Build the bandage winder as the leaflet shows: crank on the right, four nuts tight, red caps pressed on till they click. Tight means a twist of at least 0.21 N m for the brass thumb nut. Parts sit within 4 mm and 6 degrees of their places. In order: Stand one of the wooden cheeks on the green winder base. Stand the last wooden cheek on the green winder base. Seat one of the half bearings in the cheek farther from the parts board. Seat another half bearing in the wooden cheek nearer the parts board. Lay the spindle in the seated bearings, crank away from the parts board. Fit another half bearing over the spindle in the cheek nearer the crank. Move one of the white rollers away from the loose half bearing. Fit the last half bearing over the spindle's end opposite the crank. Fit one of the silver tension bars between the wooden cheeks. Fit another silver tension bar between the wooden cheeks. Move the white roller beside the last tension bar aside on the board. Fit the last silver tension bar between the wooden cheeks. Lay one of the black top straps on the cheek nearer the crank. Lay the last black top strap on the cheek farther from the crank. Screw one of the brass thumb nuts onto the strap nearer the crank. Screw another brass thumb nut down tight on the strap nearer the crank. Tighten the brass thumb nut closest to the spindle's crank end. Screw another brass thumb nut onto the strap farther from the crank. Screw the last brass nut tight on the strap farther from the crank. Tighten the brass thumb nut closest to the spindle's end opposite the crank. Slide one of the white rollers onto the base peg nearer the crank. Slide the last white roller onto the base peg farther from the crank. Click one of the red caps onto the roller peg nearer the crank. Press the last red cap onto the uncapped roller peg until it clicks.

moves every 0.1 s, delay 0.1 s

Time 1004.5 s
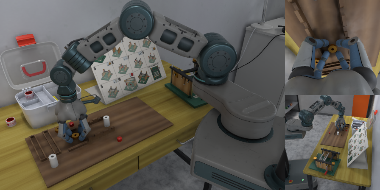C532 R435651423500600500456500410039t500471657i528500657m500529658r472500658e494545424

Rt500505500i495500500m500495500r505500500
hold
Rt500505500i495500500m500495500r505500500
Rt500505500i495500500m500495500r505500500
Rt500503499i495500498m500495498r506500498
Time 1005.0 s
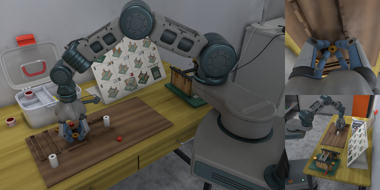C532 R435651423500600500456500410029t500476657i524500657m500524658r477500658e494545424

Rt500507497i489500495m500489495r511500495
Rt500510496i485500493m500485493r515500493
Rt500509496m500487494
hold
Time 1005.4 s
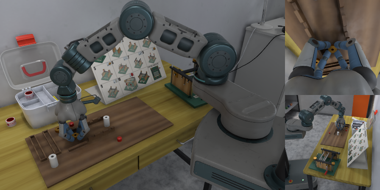C532 R435652423500600500456500410021t500480656i520500656m500520656r480500656e494545424

hold
R500494500t500507497m500488495r512500494
R501487500
R502479501
R504475504500499500500i488500495m500489495
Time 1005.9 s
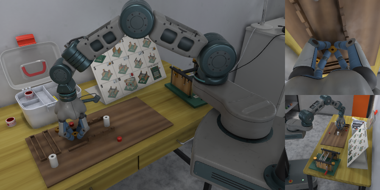C532 R435649423500600500456500410021t500480656i520500656m500520656r480500656e495544424

R511479512500497500500r512500495
R521485522500497499500
R531489532500497500500t500506497r511500495
R537490538500495500500
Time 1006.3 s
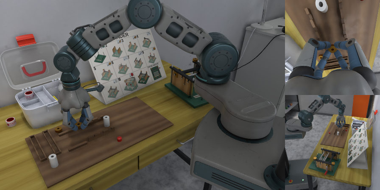C532 R440641428500600500458500409021t500480656i520500657m500520656r480500657e501537427

R541490542500494499500i489500495m500490496
R542490543500494499500
R542490543500494500500
R542490543500493500500m500490495e536490521
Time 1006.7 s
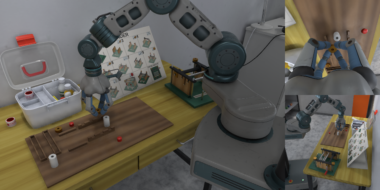C532 R457636445500600500466500406021t500480656i520500657m500520657r480500657e515529436

R542490543500493499500
R542490543500493499500
R542490543500493499500
R542490543500493499500
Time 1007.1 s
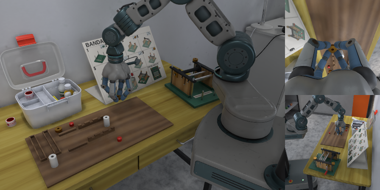C532 R475632464500600500476500403021t500480656i520500657m500520657r480500657e531524445

R542490543500492500500
R542490543500492500500
R541490543500493499500
R541490543500493499500
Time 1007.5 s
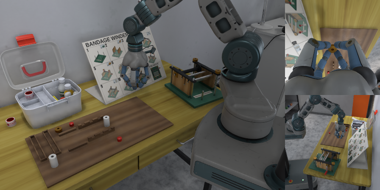C532 R494628482499600500488500401021t500480656i520500657m500520657r480500657e544521451

R542491543500493500500e529501514
R542490543500494500500
R542490543500494500500
R541491542501494500500
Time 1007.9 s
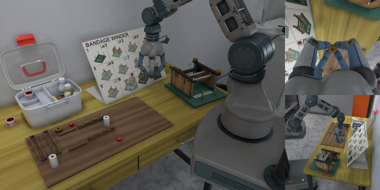C532 R512624501500600500498500400021t500480656i520500657m500520657r480500657e556521458

R541491541501495500500
R539490539500496499500
R532492534500497499500
R525496527501498500500
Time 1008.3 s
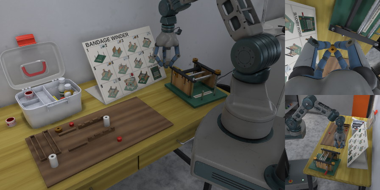C532 R530619518500600500506500400021t500480656i520500657m500520657r480500657e565522464

R516502517501498500500
R509508508
R502507503
hold
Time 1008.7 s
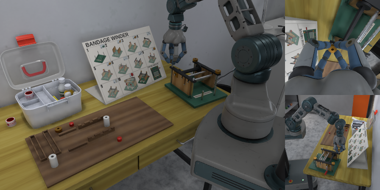C532 R537620526500600500509500400021t500480656i520500657m500520657r480500657e568525468

hold
hold
hold
hold
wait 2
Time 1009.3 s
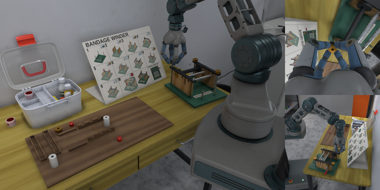C532 R538621526500600500508500400021t500480656i520500657m500520657r480500657e567525468

hold
R500501499t500506498i488499494m500489495
R499503499
hold
R500501499
Rt500505498i489499495m500491496r510499495
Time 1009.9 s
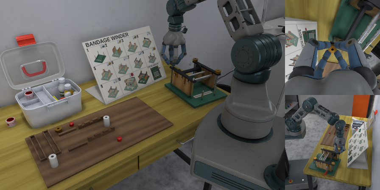C532 R537622526500600500508500400021t500480657i520500657m500520657r480500657e567525468

hold
Ri490499496m500492496r509499496
Rt500504498i491499496r509499496
Ri491499496r509499496
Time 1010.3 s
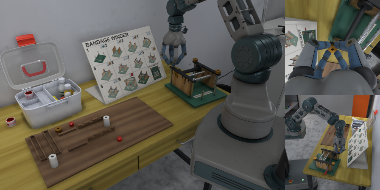C532 R537622526500600500508500400021t500480657i520500657m500520657r480500657e567525468

Ri491499496m500492497r509499496
Rt500505498i490499496r509499496
Ri489499495m500491496r510499495
R500501500
R500502500
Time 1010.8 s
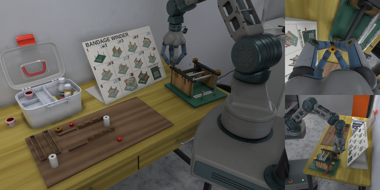C532 R537622526500600500508500400022t500480657i521500657m500520657r480500657e567525468

R500503500
R500503499i490499495r509499496
R500502499
R500501500
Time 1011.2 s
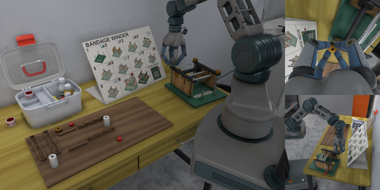C532 R537623526500600500508500400021t500480657i521500657m500520657r480500657e567525469

hold
Ri490499495r510499495
hold
R500501500i490499495r510499495
R500502500i489499495r510499495
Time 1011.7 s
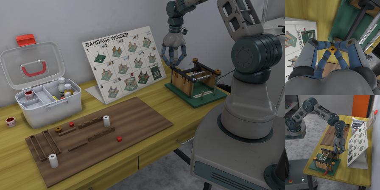C532 R537623526500600500508500400021t500480657i520500657m500520657r480500657e567525469

R500503500i489499495r510499495
R500503499500503500500i489499495r510499495
R500501499499522500500i489499495r510499495
R500501499499544500500i489499495r510499496e500501501
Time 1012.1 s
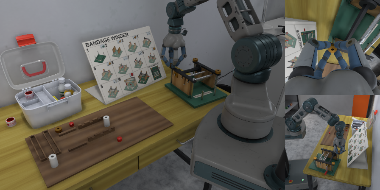C532 R537624526500600500507500400021t500479657i520500657m500520656r480500656e567526469

R500501499500555500500t500506498i489499495r511499495
R501501499500557500500i489499495r510499495
R501501499500558500500i489498495r511498495
R501501499500558500500i490498495r510498495
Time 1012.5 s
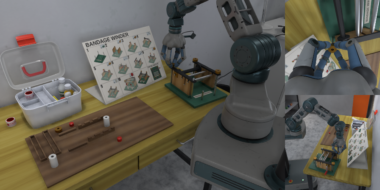C532 R537624526500600500439500421021t500480657i520500657m500520656r480500657e566525469

R500501499499558500500t500505498i490498496r510498496
R500501499499558500500i491498496m500492497r509498496
R500501499500557500500t500504498i491498496r509498496e499499500
R500501499500557500500i491498496m500493497r509498496
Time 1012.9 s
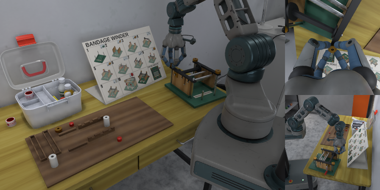C532 R537624526500600500400500495021t500480657i520500657m500520657r480500657e565523469

R501501499499557500500i492498496r509498496
R500501499499558500500i491498496r509498496
R500501499500558500500i491498496m500492496r510498496
R500501499500557500500t500505498i490498496m500491496r510498496
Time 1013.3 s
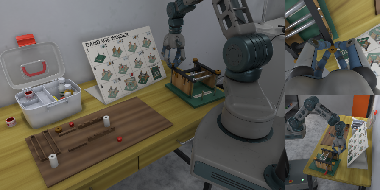C532 R537624526500600500431500572021t500480657i520500657m500520657r480500657e563523469

R500501499500557500500i490498496r510498496
R500501499500557500500i490498495r510498495
R500501499500558500500i490498495r510498495e497500500
R500501499500558500500i490498495r510498495
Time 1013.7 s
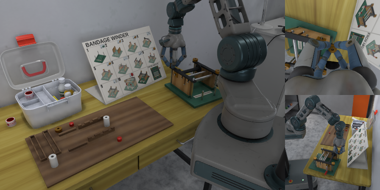C532 R538624526500600501509499600021t500480657i520500657m500520657r480500657e561521469

R500501499500557501500i490498496r510498496
R500501499500557500500i489498495r510498496
R500501499500557500500i489498495r510498496
R500501500500558500500i489498495r510498496
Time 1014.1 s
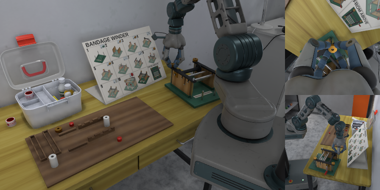C532 R538624526500600500581500558021t500480657i521500657m500520657r481500657e559521469

R500501500500558500500i489498495r509498496
R500501499500557500500i490498495r509498495
R500501499500557500500i490498496r509498496e497499500
R500501500500555500500i490498496r509498496
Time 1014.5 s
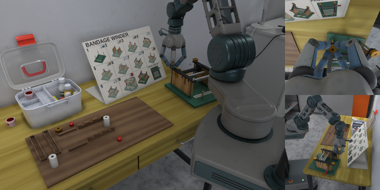C532 R537625526500600500597500477021t500480657i521500657m500520657r481500657e556520468

R501500500500536500500i489498495r509498496
R500500499500514500500i490498496r509498496
Ri490498495m500492496r509498496
Ri490498496r509498496
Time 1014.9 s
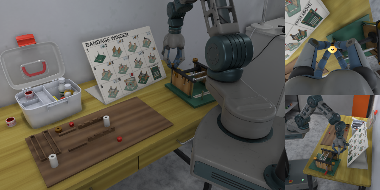C532 R537625526500600500572500430021t500480657i521500657m500520657r480500657e555520468

Rt500504498i492499496m500494497r507499496
Rt500501499i497499499m500498499r503499499
R500499499500497500500t500499500i501500500m500501500r499500500
R500499500500478500500t500497500i503500500m500503500r497500500
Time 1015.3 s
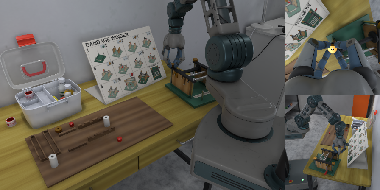C532 R537625526500600500572500430023t500479657i521500657m500520657r480500657e555520468

R500500500500455500500t500496500i505500500m500505500r495500500
R500500500500443500500
R500500500500441500500t500498500
R500499500500442500500t500498500m500502500r498500500
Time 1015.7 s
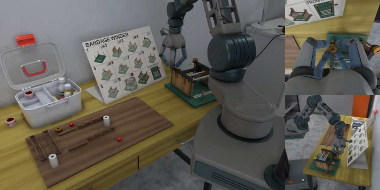C532 R537624526500600500599500489031t500475657i526500657m500525657r475500657e557520468

R500500500500442500500r498500500e509503501
R500500500500441500500i501500500
R501500500500441500500m500501501
R500500500500442500500t500499501
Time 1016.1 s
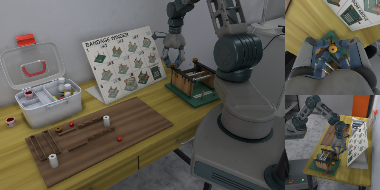C532 R538624526500600500580499560034t500473657i527500657m500526657r474500657e560521469

R500501500500442500500r499500501
R500500500500442500500
R500500500500442500500
R499500500500441500500
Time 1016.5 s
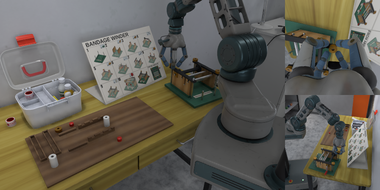C532 R538625526500600501494499600036t500472658i527500657m500527658r472500658e562521469

R500500501500441500500
R500500500500442500500e507505501
R500500500500442500500
R501500500500442499500
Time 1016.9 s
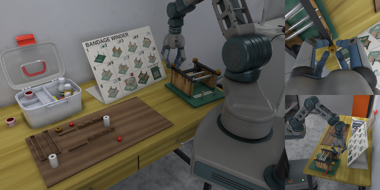C532 R537625526499600500420499560036t500472658i527500657m500527658r472500658e564523469

R500500500500441499500
R499500499500441500500
R500500500500442500500
R500500500500442500500
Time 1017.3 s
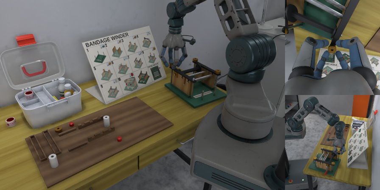C532 R537625526500600500403500477036t500472658i527500657m500527658r472500658e565524469

R500500500500442500500
R500500500500442500500e505505500
R500500500500444500500
R500500500500463500500
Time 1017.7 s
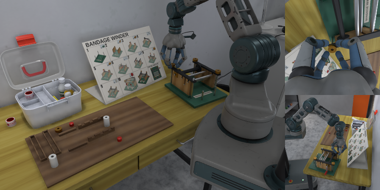C532 R538625526500600500455500411036t500472658i527500657m500527658r472500658e567526469

R500500500500486500500
hold
hold
Rt500506500i496500501m500495500r506500500
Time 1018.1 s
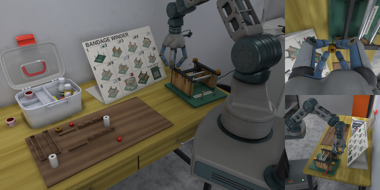C532 R538625526500600499476499403036t500472658i527500657m500527658r472500658e567526469

hold
Rt500506500i495500500m500495500r506500500
Rt500503499i496500499m500496499r504500499
Rt500505497i493500496m500493496r508500496
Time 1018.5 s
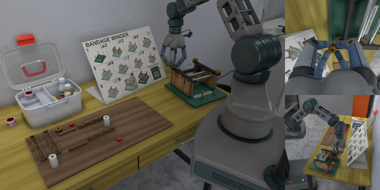C532 R538625526500600500475500403026t500478658i523500658m500522658r477500658e567526469

Rt500503498i496500498m500496498r505500497
R500499499500502500500r504500498
R500499499500522500500t500504499i497500499m500496499r505500498
R500499499500545500500t500505498i494500498m500494498r508500497
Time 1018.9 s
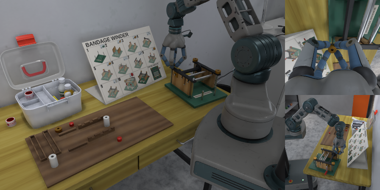C532 R538625526500600500471500404024t500478657i521500657m500521657r478500657e567526469

R500499500500556500500t500506497i493500497m500493497r509500496
R500499500500558500500t500507497m500492496r510500495
R500499500500558500500i492500496r510500495
R500499499500559500500e499498499
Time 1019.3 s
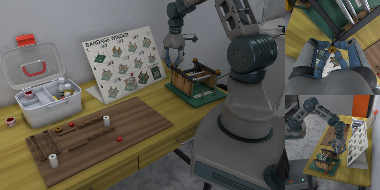C532 R537625526499600500410499456022t500479657i520500656m500520657r479500657e566525470

R500498499500559500500m500491496
R500498500500558500500r511500495
R500499500500558500500
R501499499500559500500
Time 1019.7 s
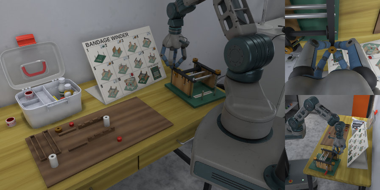C532 R537625526500600500409500540022t500479657i520500656m500520657r479500657e564524469

R501498499500559500500
R500498499499559500500e498498500
R501499499500559500500
R501499499500558500500
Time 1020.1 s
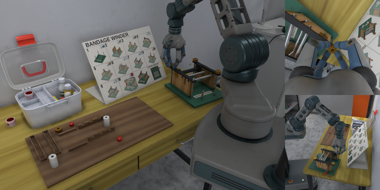C532 R537625526500600500473500596022t500479657i520500656m500521657r479500657e563522469

R500498499500558500500t500505498i493500497r509500496
R500498499500559500500
R500499499500559500500
R500499499500558500500
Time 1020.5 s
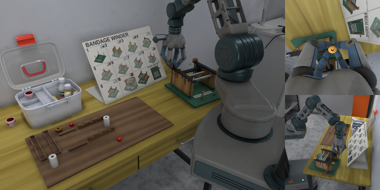C532 R537625526500600501556499583022t500479657i521500656m500521657r479500657e560521469

R501498499500558500500e498499499
R500498499500559500500
R501498499500559500500m499492496
R500499499500558500500
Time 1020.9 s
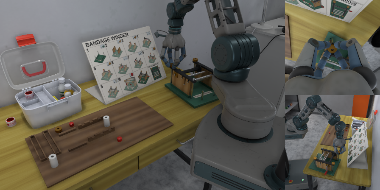C532 R538625526500600500599500510022t500479657i521500656m500520657r479500657e558521469

R500498499500558500500i493500497r508500497
R500498499500556500500
R500498499500537500500
R500498499500514500500
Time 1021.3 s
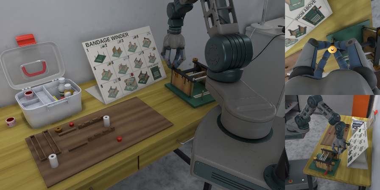C532 R538625526500600500575500434022t500479657i521500656m500520656r479500657e555520468

hold
Rt500505498i494500497m499493497
Rt500504498i495500498m500495498r506500497
Rt500501499i498500499m500498499r502500499
R500497499500497500500t500499500i501500500m500501500r499500500
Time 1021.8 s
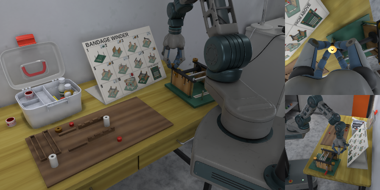C532 R538625526500600500572500430023t500479657i521500657m500521657r479500657e555520468

R500497499500478500500t500497500i503500500m500503500r497500500
R500498499500455500500t500496500i504500500m500504500r495500500e508500501
R500500500500444500500
R501500500500442500500
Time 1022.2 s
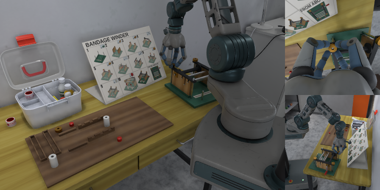C532 R537624526500600500594500467030t500475657i525500657m500524657r476500657e556520468

R500500500500441500500t500499500m500502500r498500500
R499500500500441500500t500499500i501500500
R500501500500442500500m500502500
R500500500500442500500t500499500
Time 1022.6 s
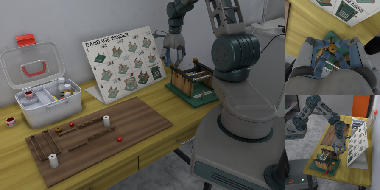C532 R537624526500600500586500551033t500473657i526500657m500526657r473500657e559520469

R500500500500441500500i501500500
R500500500500441500500e508504502
R500500500500442500500
R501500500500442500500
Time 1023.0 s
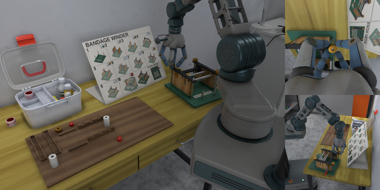C532 R537624526500600501516499599035t500473657i527500657m500527657r473500657e561521469

R499500500500442500500
R499500500499442500500
R501500500500441500500
R501500500500441500500
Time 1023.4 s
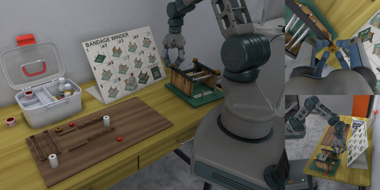C532 R537624526500600500435500576035t500473657i527500657m500527657r473500657e563522469

R500500499500442500500
R499500500500442500500e505505501
R499500500500441500500
R501500500500442500500
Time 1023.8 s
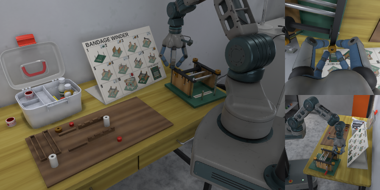C532 R537625526499600500400499498035t500473657i527500657m500527657r473500657e565524469

R500500500501442500500
R500500500501442500500
R500500500500441500500
R500500500500444500500
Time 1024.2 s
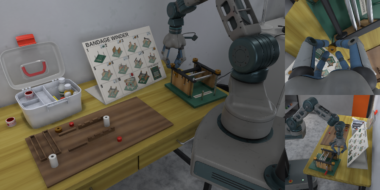C532 R538624526500600500437500423035t500473657i527500657m500527657r473500657e566525469

R500500500500464500500
R500499500500486500500
hold
hold
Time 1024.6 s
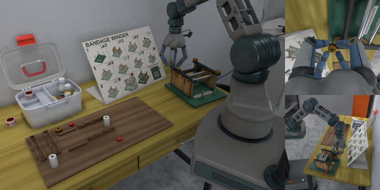C532 R538624526500600499476499403035t500473657i527500657m500527657r473500657e567526469

Rt500504500i497500500m500497500r504500500
hold
Rt500504500i496500500m500497500r505500500
Rt500504500i496500500m500496500
Rt500500501i501500500m500501500r501500500
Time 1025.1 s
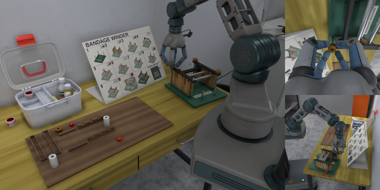C532 R538624526500600499476499403029t500477657i524500657m500524657r477500657e567525469

Rt500502499i497500499m500497499r505500498
R500500499500503500500t500502498i497500498e502501499
R500500499500522500500t500504498i495500498m500495498r506500497e502501499
R500500500500544500500m500496499r505500498
R500500500500556500500t500504499i496500499m500496499r506500498
